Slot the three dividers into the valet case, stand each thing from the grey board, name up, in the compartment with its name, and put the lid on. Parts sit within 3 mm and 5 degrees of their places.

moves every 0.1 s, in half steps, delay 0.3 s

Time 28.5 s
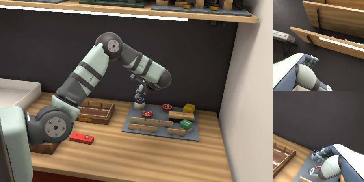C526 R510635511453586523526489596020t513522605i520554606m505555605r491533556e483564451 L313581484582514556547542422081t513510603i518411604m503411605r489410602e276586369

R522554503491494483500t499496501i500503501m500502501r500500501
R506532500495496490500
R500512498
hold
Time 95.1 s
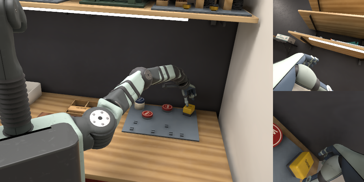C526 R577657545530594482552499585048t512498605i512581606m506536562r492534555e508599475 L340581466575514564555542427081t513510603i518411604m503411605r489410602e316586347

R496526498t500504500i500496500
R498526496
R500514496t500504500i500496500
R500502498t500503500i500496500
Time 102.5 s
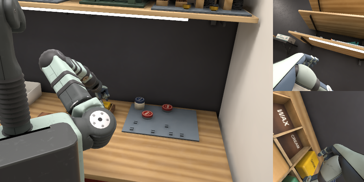C526 R466661542535593497512499599044t513501604i512577605m506536556r492535549e432580460 L340581466575514565555541427081t513510603i518411604m503411605r489410602e316586346

R624476478515486509500
R632492479507490513500
R632504479499490516500
R632514479491490519500
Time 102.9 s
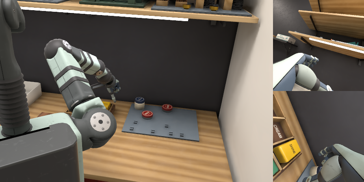C526 R483650539529595513502485599047t513499604i512580605m506536562r492533555e438571458 L340581465575513565555542427081t513510603i518411604m503411605r489410602e316586346

R617528482484488523500
R595548486480488527500
R565556490480490525500
R530548494487494515500
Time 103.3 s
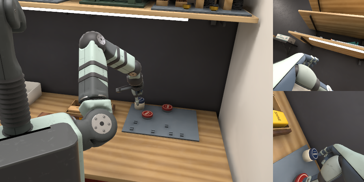C526 R511652535516598512497488599047t513499604i512580605m506536562r492533555e466565465 L340581466575514564555542427081t513510603i518411604m503411605r489410602e316586347

R508530499493496508500
R498512498
hold
hold
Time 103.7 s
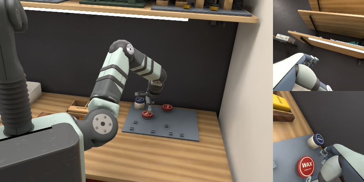C526 R522663533501600501491499600047t513499604i512580605m506536562r492533555e490572470 L341581466575514564555542427081t513510603i518411604m503411605r489410602e316586347

hold
hold
hold
R498496498
hold
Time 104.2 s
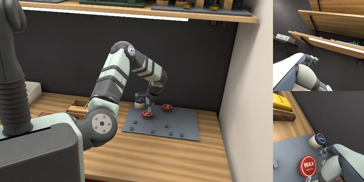C526 R522664533500600501491499600047t513499604i512580605m506536562r492533555e491574471 L340581466575514565555542427081t513510603i518411604m503411605r489410602e316586347

hold
hold
R500512498
R500524498t500503500i500499500
R500528498t500506500i500495500
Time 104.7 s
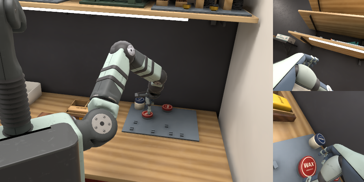C526 R522663533500600501491499600047t513499604i512580605m506536562r492533555e491573471 L340581466575514565555542427081t513510603i518411604m503411605r489410602e316586347

R498526498t500506500
R500516498t500505500i500496500
Rt500505500i500495500
Rt500505500
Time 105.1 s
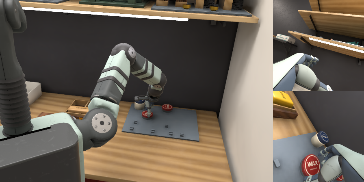C526 R522668533500600501491499600042t513502604i512577605m506536562r492533555e492576472 L340581466575514565555542427081t513510603i518411604m503411605r489410602e316586347

Ri500495500
Rt500502500i500497500
Rt501506500i501493500m500500499r500501499
Rt500511500i501489500m500500497r500500497
hold
R500496498t501513499i501488499m500500497r500500498
R500484498m500500497r500500498
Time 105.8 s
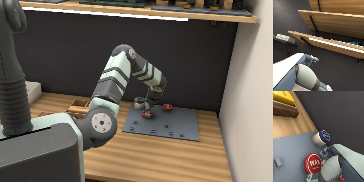C526 R522670533500600501491499600035t513507604i512573605m506536562r492534555e492577473 L340581466575514565555542427081t513510603i518411604m503411605r489410602e316586347

R498466498r500500498
R490442499500492500500m500500497r500500498
R476426500500486500500
R443426506500482500500t500512499m500500497r500501498
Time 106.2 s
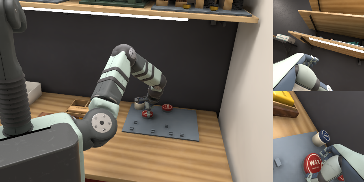C526 R522669533500600501491499600034t513508604i513572605m506536558r492534552e492576472 L340581466575514565555542427081t513510603i518411604m503411605r489410602e316586347

R411438512500478500500e443470486
R391460515500480500500
R383480516500484500500m500501499r500501498
R381490516500484502500
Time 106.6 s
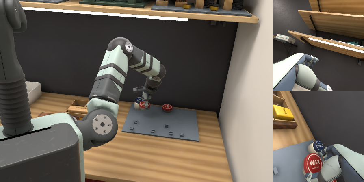C526 R515655534500600501482499598034t513508604i513572605m506536555r492534550e488569468 L340581466575514565555542427081t513510603i518411604m503411605r489410602e316586347

R383496516500482502500
R383498516500482500500
R383498516500484500500
R383498516502484500500
